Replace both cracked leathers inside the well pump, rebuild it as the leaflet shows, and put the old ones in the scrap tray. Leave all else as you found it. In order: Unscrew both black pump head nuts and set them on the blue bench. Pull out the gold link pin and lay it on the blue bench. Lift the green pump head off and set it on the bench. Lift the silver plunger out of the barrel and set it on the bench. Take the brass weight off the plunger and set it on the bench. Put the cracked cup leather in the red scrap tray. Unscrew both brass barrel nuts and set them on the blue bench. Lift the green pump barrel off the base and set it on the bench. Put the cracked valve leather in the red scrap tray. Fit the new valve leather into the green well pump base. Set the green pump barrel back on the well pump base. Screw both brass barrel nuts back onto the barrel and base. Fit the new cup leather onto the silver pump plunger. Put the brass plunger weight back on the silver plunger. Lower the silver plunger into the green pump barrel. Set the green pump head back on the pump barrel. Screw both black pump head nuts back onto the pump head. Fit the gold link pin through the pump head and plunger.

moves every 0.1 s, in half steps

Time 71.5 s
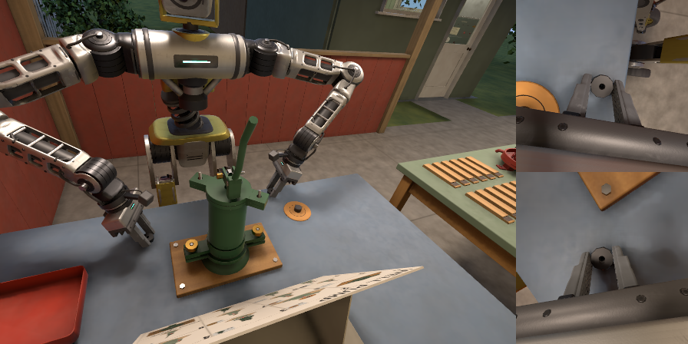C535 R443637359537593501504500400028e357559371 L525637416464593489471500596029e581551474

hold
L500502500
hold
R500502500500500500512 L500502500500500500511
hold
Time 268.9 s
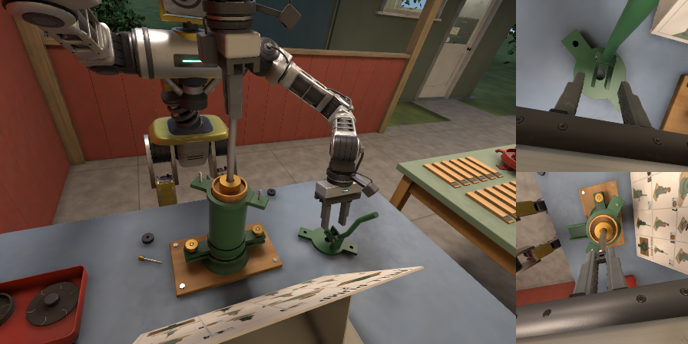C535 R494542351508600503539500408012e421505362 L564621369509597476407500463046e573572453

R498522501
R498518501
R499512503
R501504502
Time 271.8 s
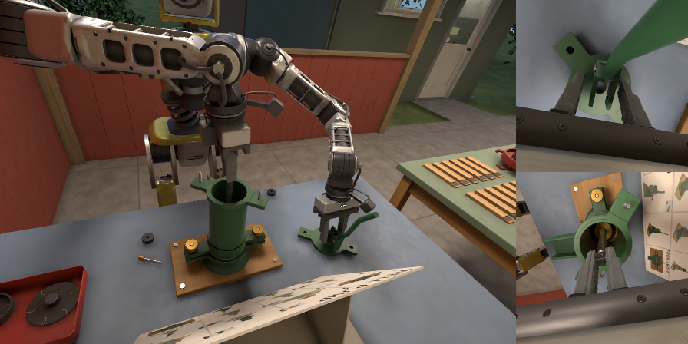C535 R494574351509600504539500408012e417520355 L566631366509597476407500462046e571576451

L499498498500500500460
L500498500500500500460
L500498500500500500460
L500500500500500500490
L500500500500500500490
L500500500500500500490
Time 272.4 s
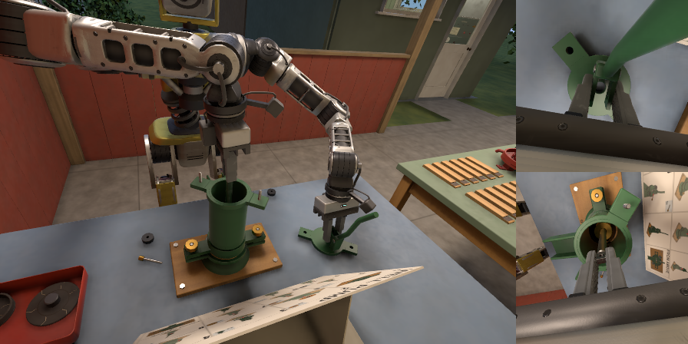C535 R494574351508600504539500408012e417520355 L566631366510597476407500462026e571576450

hold
hold
hold
hold
R500496500
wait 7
R500500500500500500514 L500486500
R500498500 L497470499
R498488501 L486440494
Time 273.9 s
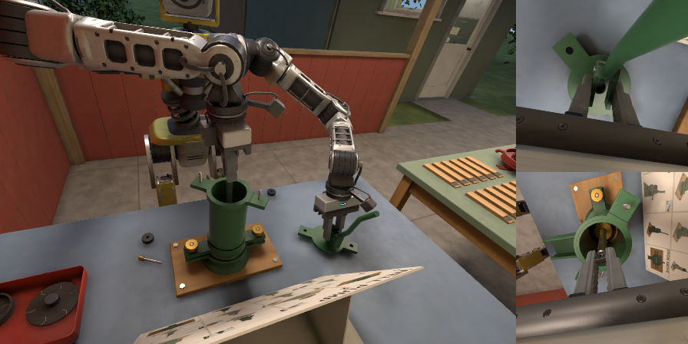C535 R494574351508600504539500408012e418520355 L565628366509597477407500462026e571575450

R496476500 L470416490
R486460498499502498500 L453398491
R471456497499502498516 L443396489
R448480495503504496500 L436402485
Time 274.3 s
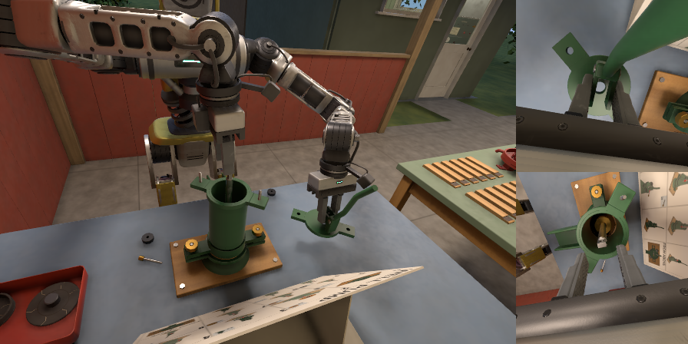C535 R492567351509600503538500408039e415517356 L557612364509597477407500462026e572571445

R427506493504508494500 L436406485
R410536494504510494500e396518495 L436404485
R402556501503512492500 L437404487e488464446
R407576507503516487500 L437404487e491448446
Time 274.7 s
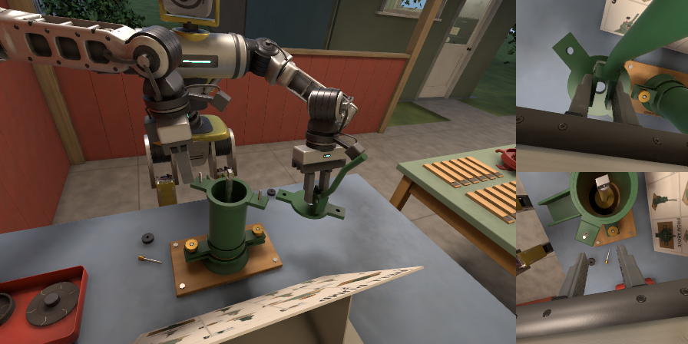C535 R471575350516599504530499405039e394521355 L542591361509597477407500462026e569566434

R419590512503518485500 L437406487e494426449
R428598517503518485500 L436406485e494410454
R434602520503516487500 L437408487e485408454
R437602521503514489500 L432410485e480400456
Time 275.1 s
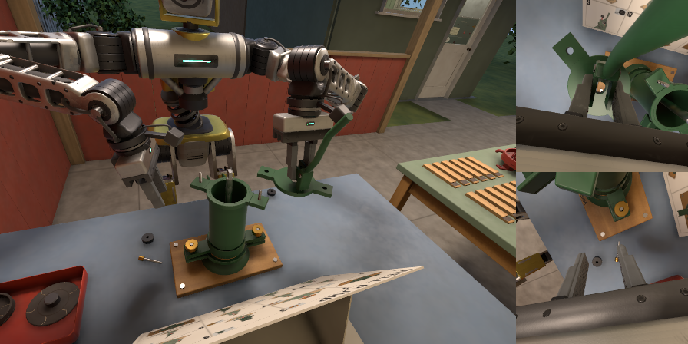C535 R456597353526596504518499402039e373532359 L529573358509597477407500462026e567549424

R438604520503514489500 L427416484e470400459
R438604518501514488500 L421422482e460402462
R440602519501514488500 L415430478e450406463
R448594517502514490500 L411446476e438432458
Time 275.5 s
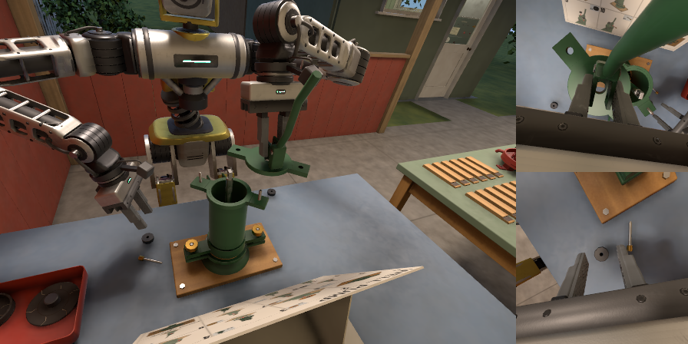C535 R443619357535594502507500400039e359542367 L511559354509597477407500462026e558529415

R463582515501510493500 L409460472e433458456
R482560509500506496500 L420480476e436480458
R497538504 L439498482e451492469
R503518501 L466512490e477504485
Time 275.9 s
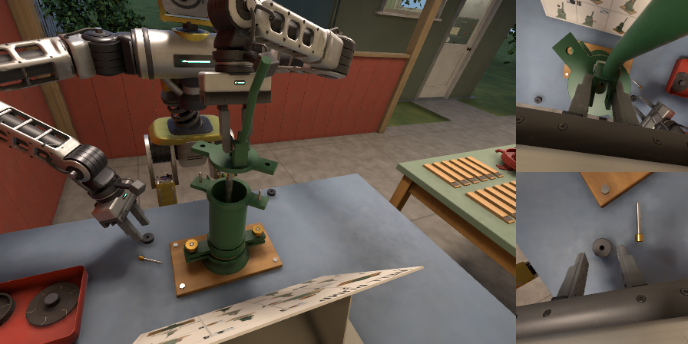C535 R440630359538593501503500400039e356547370 L496558349510597477407500462026e545524406

L487516497e495508496
L498508501e502506499
Le500498500
hold
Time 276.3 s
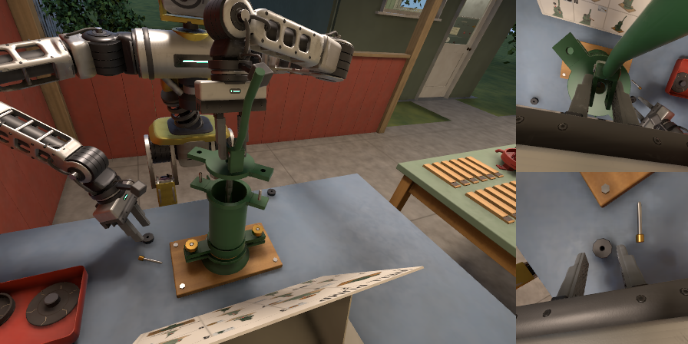C535 R440631359538593501503500400039e356547370 L495560349509597477407500462026e544525405

hold
R500498500
hold
hold
R500498500 L499492503
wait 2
R500500500
hold
L499498503497500499500
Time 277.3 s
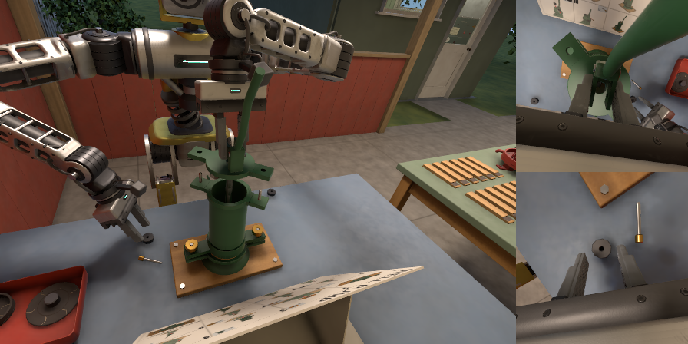C535 R440630358538593501503500400039e356547370 L495560349509597476407500462026e544525405

L499510503
L499522503497502499500
L501530502
L499532503499500498500
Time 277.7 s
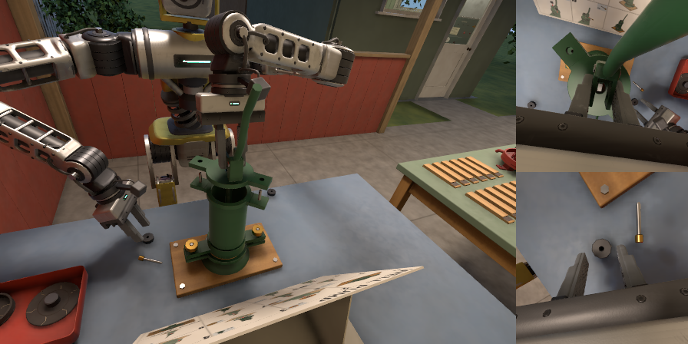C535 R440630358538593501503500400039e356547370 L495567349510596475407500463026e546528406

L499532503
L498530501
L500526500
L501518502
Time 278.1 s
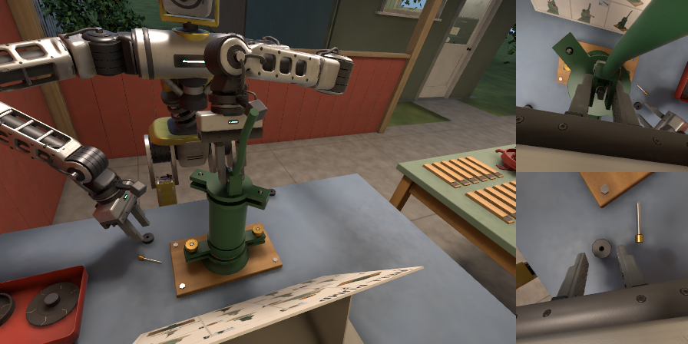C535 R440630358537593501503500400039e356547370 L495575349510596475407500463026e546533405

L499510503
L498504501
L498498501
hold
hold
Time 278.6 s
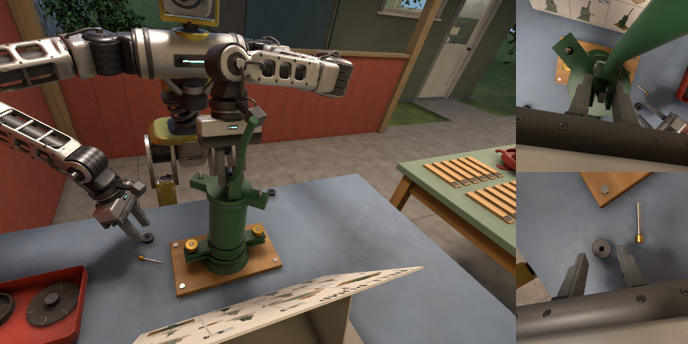C535 R440630358538593501503500400039e356547370 L495576349510596476407500463026e547534405

L498500501500500500514
hold
hold
hold
L501496502
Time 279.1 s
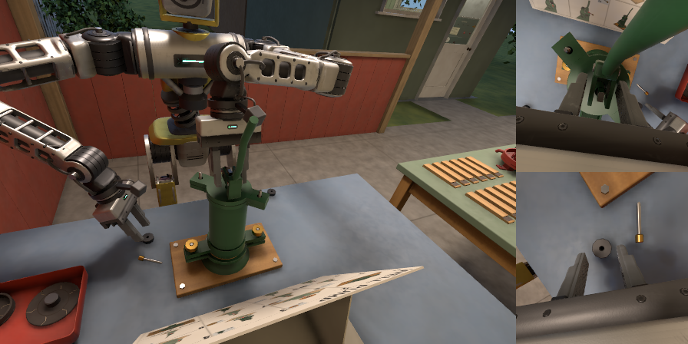C535 R440630358538593501503500400039e356547370 L495576349510596476407500463040e547534405

L500484504
L497464513e503474505
L497446521
L506448538499508498500
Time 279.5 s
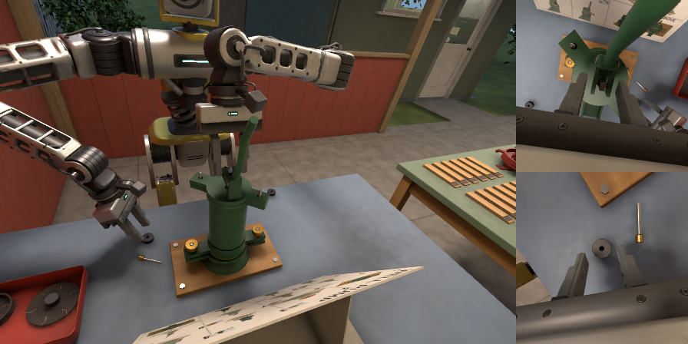C535 R440630359538593501503500400039e356547370 L495569351510596475407500463040e547529406

L519470555497524499500
L534494575498540501500
L545512594498548501500
L550528602497550499500
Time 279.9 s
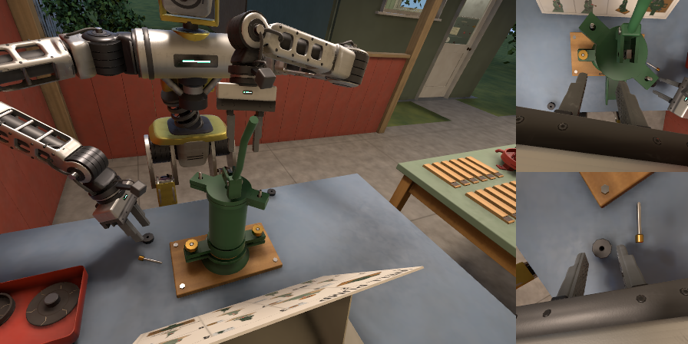C535 R440630359538593501503500400039e356547370 L501566367503596471401500487040e560531417

L552546602497550499500
L547560593498554501500
L543570584499564503500
L538580575499570503500
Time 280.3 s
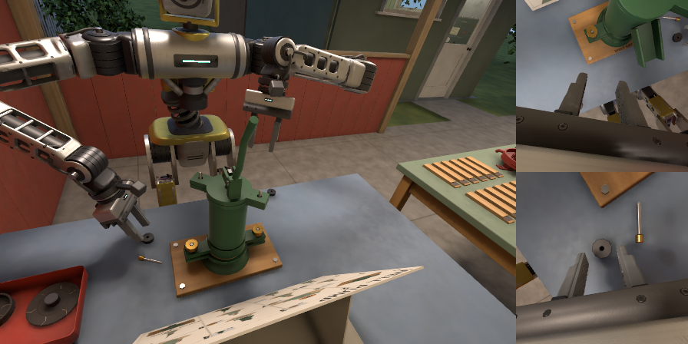C535 R440630359538593501503500400039e356547370 L511578386490595470404499528040e576541440

L539592568496566502500e534540629
L538600566496560502500e523528630
L537602564497558504500
L539602563497558504500
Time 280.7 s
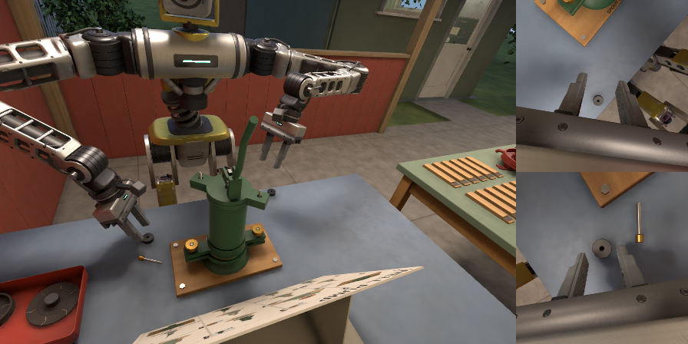C535 R440630359538593501503500400039e356547370 L519599401476594476427499568040e582548467

L538602561496556502500
L536594558497552499500
L534582553498546501500
L524568542498538501500
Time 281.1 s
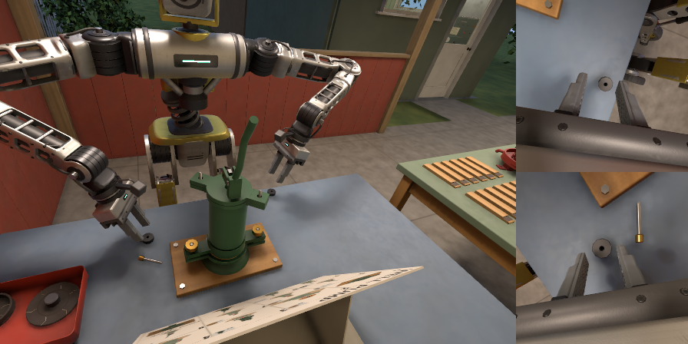C535 R440630359538593501503500400039e356547370 L527619413466593485457499590040e580549481

L515556529498528501500
L506544517498518501500
L497536508500508500500
L496524502
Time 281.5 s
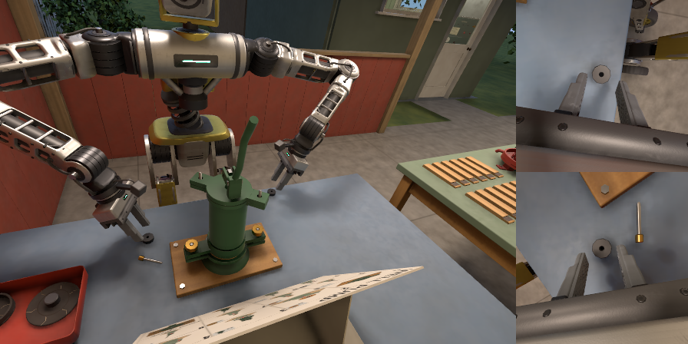C535 R440630359538593501503500400039e356547370 L528629417464593489471500596040e580551482

L497510499
hold
hold
R503506501 L497506499
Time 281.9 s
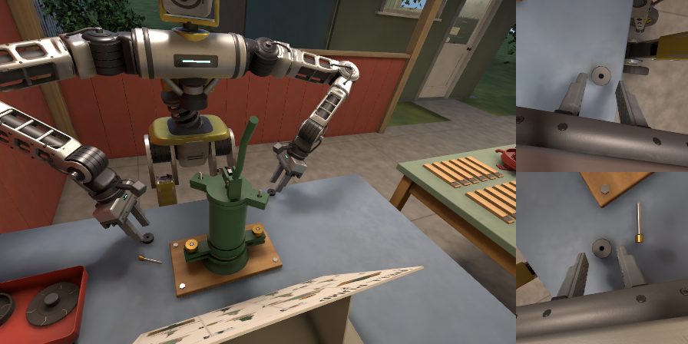C535 R440630359538593501503500400039e356547370 L528630417464593489471500596040e580551481

R506514499 L494514496
R509524500 L491524496
R511528499 L489528497
R510526502 L489524497
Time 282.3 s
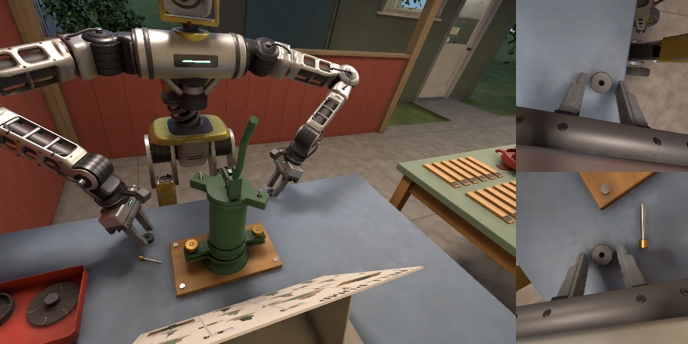C535 R443635358538593501503500400039e359549368 L526635417464593489471500596040e580554479

R507518501 L494518496
R503510501 L496510497
hold
hold
R500500500500500500460 L500500500500500500460
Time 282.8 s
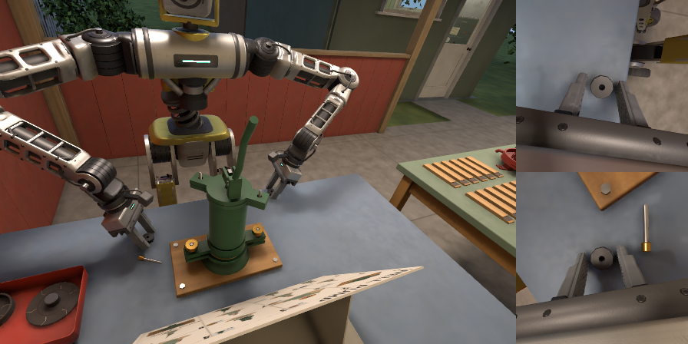C535 R443637359538593501503500400039e360551367 L525637416464593489471500596040e580556477

hold
hold
hold
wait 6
R500488500 L500486500
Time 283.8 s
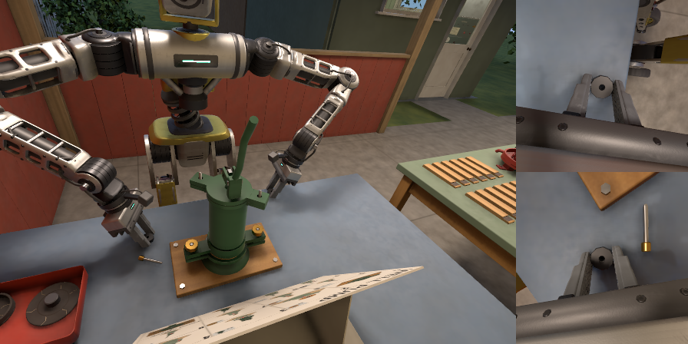C535 R443637359537593501503500400028e360551367 L525637416464593489471500596029e580556477

R502472499500498500500 L500472496
R507444496500492500500 L497456486500492500500
R515422495500484500500 L494446474500484500500
R527402491500472500500 L489440456500474500500
